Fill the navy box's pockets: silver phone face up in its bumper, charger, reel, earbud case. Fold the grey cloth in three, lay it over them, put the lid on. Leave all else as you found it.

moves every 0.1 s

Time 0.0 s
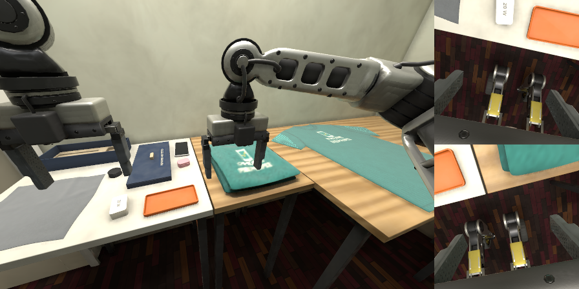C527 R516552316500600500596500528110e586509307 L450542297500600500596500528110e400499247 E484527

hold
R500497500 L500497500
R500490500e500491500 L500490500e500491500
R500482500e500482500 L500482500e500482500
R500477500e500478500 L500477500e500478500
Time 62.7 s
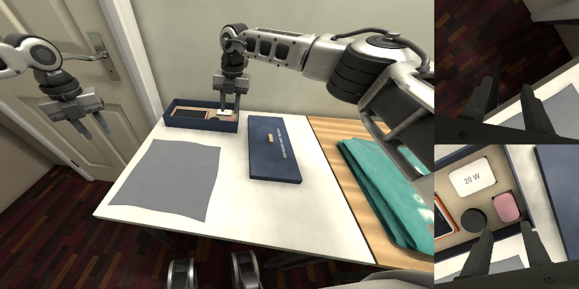C546 R516574362500600500594500465037e567521310 L416575331500600500588500547038e390515264 E494546

R491500480500530500497 L517500507500529500500
R491501480500531500500 L517500506500530500500
R490502479499531500500 L516501506501530500500
R490502479499531500500 L516501506501529500497
R490502479500532500500 L517501506500529500500
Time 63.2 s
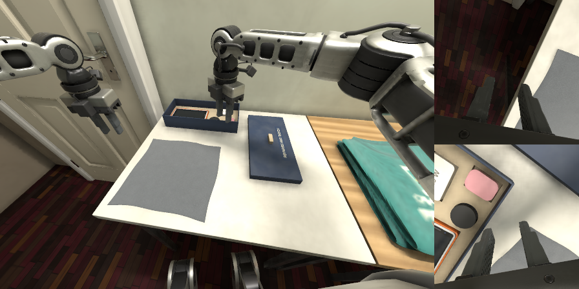C546 R511574351500600500559500419034e571519310 L425575334500600500600500492032e394515269 E494546

R490502479500532500497 L517500506500530500500
R490502480499531500500e501494499 L516500507500530500500e510498510
R490501480499530500500 L516501507500529500500
R490501480500530500500 L517500506500529500500
R491502482500528500500 L516501506500529500497
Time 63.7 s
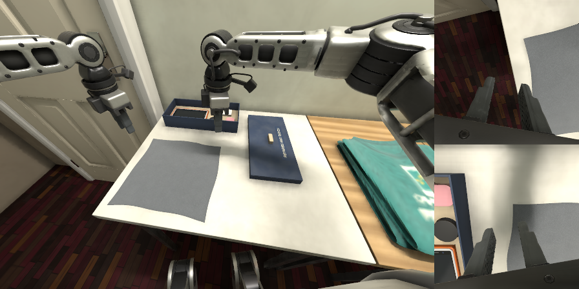C546 R506575339500600500504500400031e571516309 L435575338500600500580500440032e399515275 E494546

R494501486500521500500 L516501506500529500500
R496501491500514500500 L516501506500530500500e510499509
R498500496500507500500 L517500506501530500500
L517500507501529500500
L516501507500529500500
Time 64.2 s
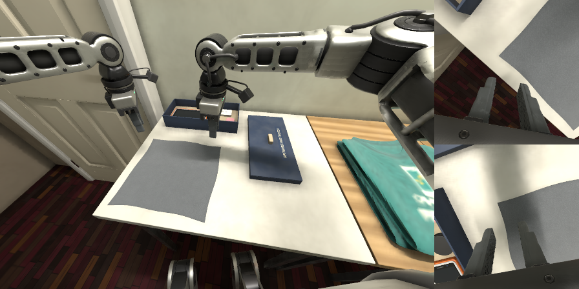C546 R504576335500600500481500402031e571516309 L444576341500600500535500406029e404516281 E494546

L516500506500529500500
R500500500 L516500505500528500500
L514501505500526500500e511500508
L511501505500519500500e510497506
L507500503500512500500e505498502
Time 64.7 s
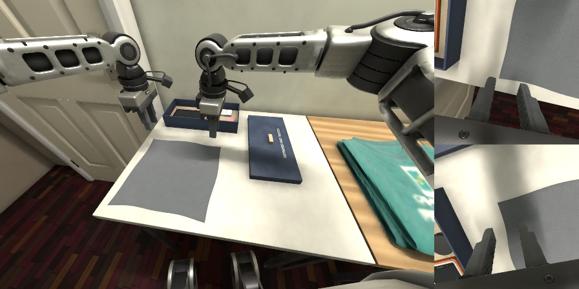C546 R504576335500600500481500402031e571516309 L452576344500600500487500401029e410517285 E494546

L503500501500507500500e502500501
hold
L500500500
hold
R500502500 L500501500
R499509500 L500508499501499500500
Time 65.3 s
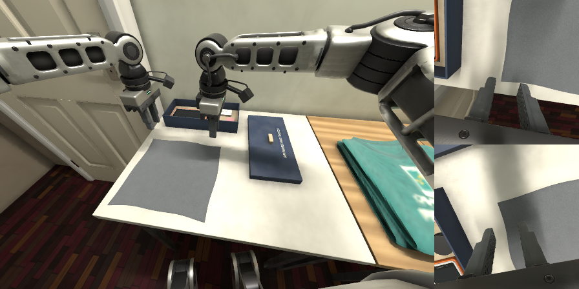C546 R504576335500600500481500402031e571516309 L452576344500600500481500402029e411516286 E494546

R499518499 L499518498
R498527499500499500500 L498527497500499500500
R498531499 L499531496500498499500
R499528499 L500527498
R499522500 L500521499
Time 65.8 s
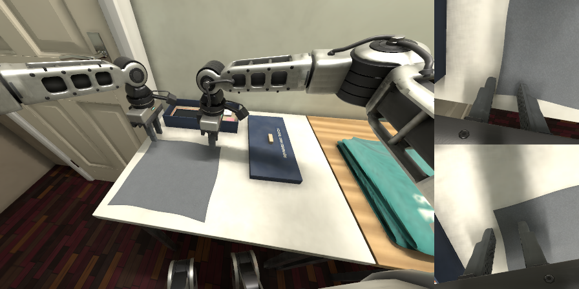C546 R503589334500600500482500402031e570523310 L452589343501600500483500401029e409523286 E494546

R500517500 L500517500
R500513500 L500513500
R500507500 L500507500
R500502499500500500491 L500502500500500500493
R500502498 L500502498
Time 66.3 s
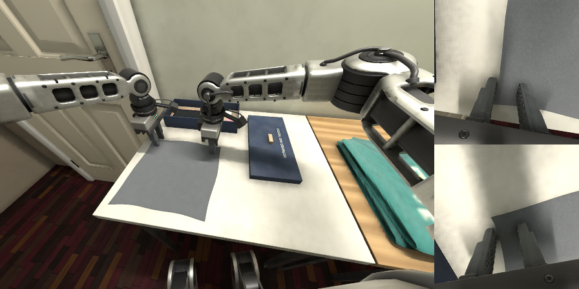C546 R503594335500600500482500402029e569525311 L452595343501600501483501401028e409526286 E494546

R499502498500500500490 L499502497500500500490
R499502496500500500490 L499502496500500500490
R499502496500500500495 L499502497500500500495
R500502496 L499502496
R500502497500500500495 L499502496500500500495
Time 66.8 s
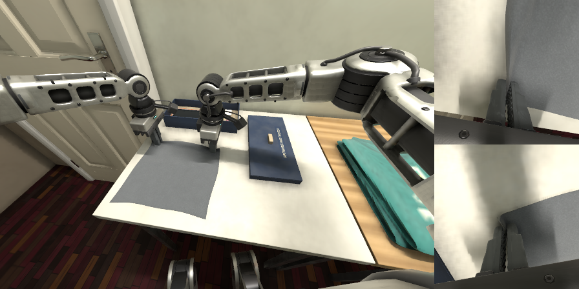C546 R502594333500600500482500402005e570525311 L452594341500600501483501401005e408526285 E494546

R499502496 L499502496
R499502496 L499502496
hold
L499502499
hold
hold
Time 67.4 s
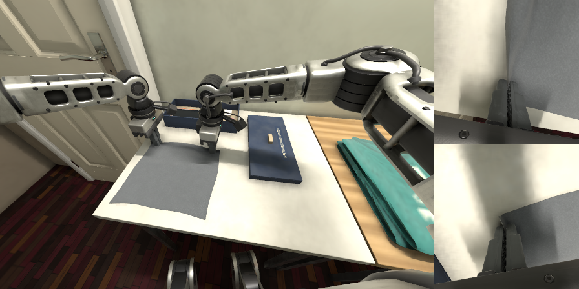C546 R502594332500600500482500402003e570525311 L452594340500600501483501401002e407525284 E494546

R500493496 L499492497e498493498
R499483492 L498483493e495487495
R498475486 L497476486
R497475480 L496476479
R495482474 L495481474
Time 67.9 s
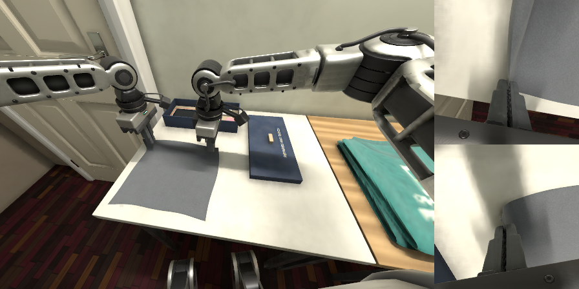C546 R501584324500600500482500402003e571520310 L450584333500600501483501401002e403520280 E494546

R494491469 L495490470
R494500468e495495500 L495501469
R494508471e495496500 L495509471
R495515476e495502501 L496516477
R497520482 L497520483
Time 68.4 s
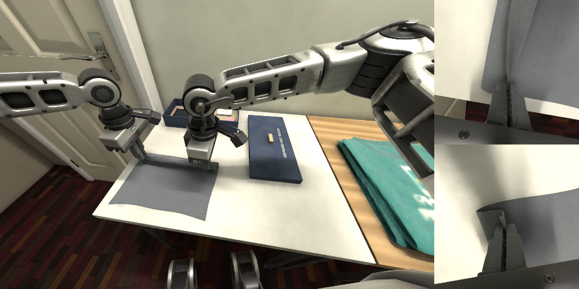C546 R498588309500600500482500402003e569518310 L448588318500600501483501401002e394520271 E494546

R498519487 L498518488
R498515491499499500511 L498514492499500500511
R499508496 L499508496
R500502499500500500500 L500503498500500500500
R500500500
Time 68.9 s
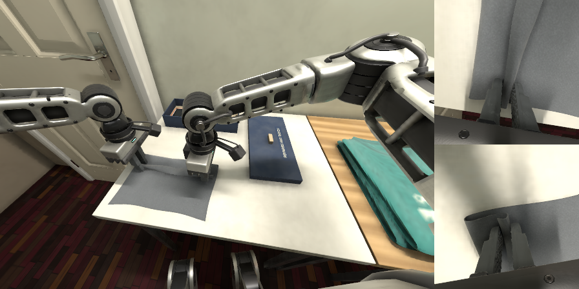C546 R498593306500600500482500402014e568521310 L447593315500600500483500401013e392523270 E494546

hold
hold
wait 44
R500500499500500500506 L500500499500500500506
R499500492 L498500492
R497498484500500500507 L497498484500500500507
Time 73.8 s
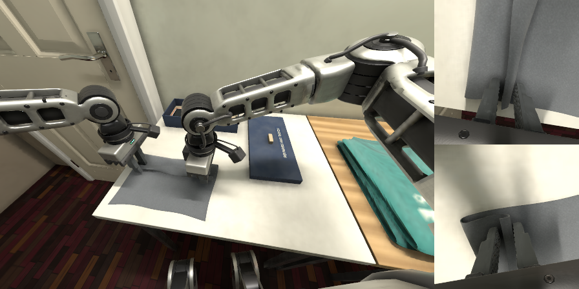C546 R497593303500600499482500402024e567521310 L447593312500600500483500401024e392523269 E494546

R496490482 L497490483
R497481484 L497482484e492490487
R497477480 L496478480
R495478473500500500505 L495478473500500500505
R493484468 L494484467
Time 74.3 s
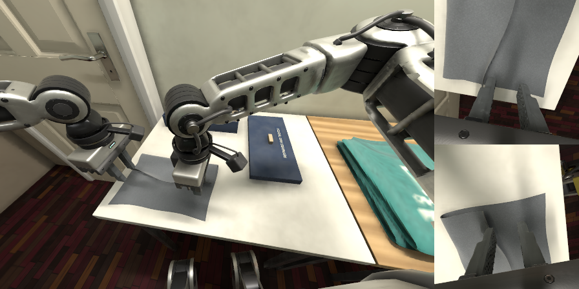C546 R495583291500600500482500402029e564515310 L445583300501600501483501401029e386519260 E494546

R494491466 L494491465
R495496472 L495496473
R497498481 L497498482
R499499491 L499500491
hold
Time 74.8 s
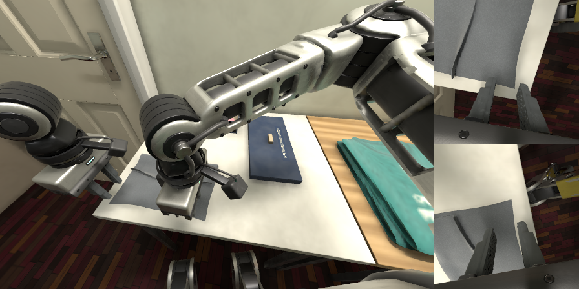C546 R493581280500600500482500402029e558513309 L443581289500600501483501401029e382521250 E494546

L500500500
hold
R500502500 L500501500
R500511500 L499510499
R501520500 L498520498499501501500
R501524500 L498524498
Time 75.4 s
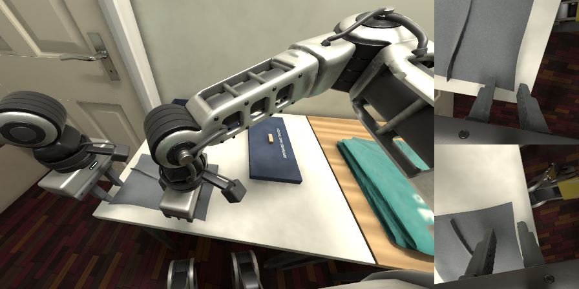C546 R493586280500600500482500402029e557515310 L442586289500600500483500402029e382522251 E494546

R501524500 L500523499e500505503
R500521500 L500520499e501503503
R500515501 L500515500
R500508501 L500507500
R500502501500500500494 L500502500500500500494
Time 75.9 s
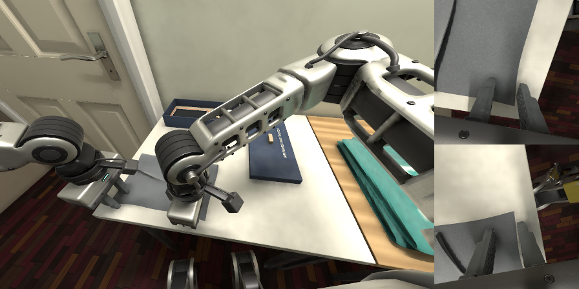C546 R493594280500600500482500402029e556520310 L442594288500600500482500402029e382524252 E494546

R500502502 L500502501
R500502503500500500490 L500502503499500500490
R501502504500500500490 L500502504500500500490
R501502504500500500491 L500502503500500500494
R501502504 L501502504
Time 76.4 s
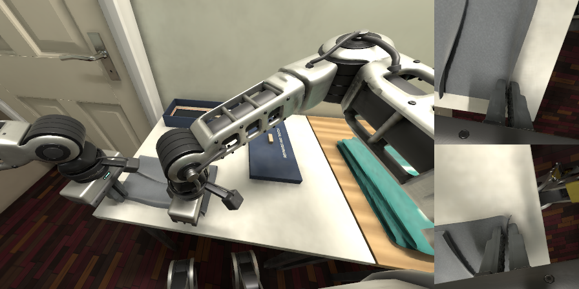C546 R494594282500600500483500402007e557520311 L442594290499600500482500402005e382524253 E494546

R501502504499500500495 L501502504499500500495
R501502505 L500502504
R501502504 L500502503
L500502502
hold
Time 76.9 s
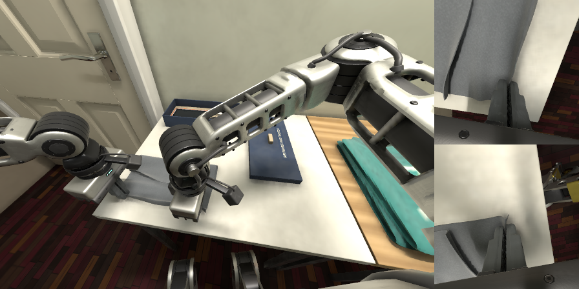C546 R494594283500600500483500402003e558520311 L443594291499600500482499402002e383524255 E494546

hold
hold
R501493504 L500492503
R502483508 L501482507
R503477514 L503476514
R504476519 L504476520
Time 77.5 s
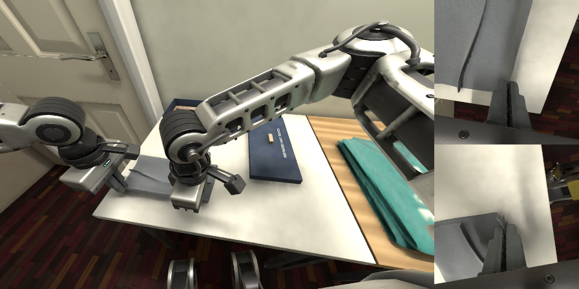C546 R495589285500600500483500402003e561517310 L443589294500600499482499402002e384522256 E494546

R504482526 L505483527
R505490530 L506491531
R506499531e512499499 L506499532e513495521
R506507529 L505506530e513497519
R504514525 L504513525
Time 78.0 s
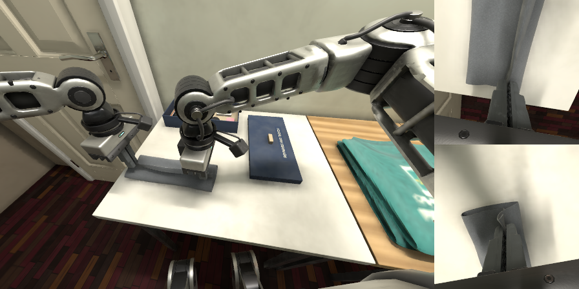C546 R497584302500600499483499402003e568516310 L446584311500600499482499402002e391518267 E494546

R504518520 L504518520
R503517514 L503517515
R501513509501500500510 L501514509501500500511
R501508504 L500508505
hold
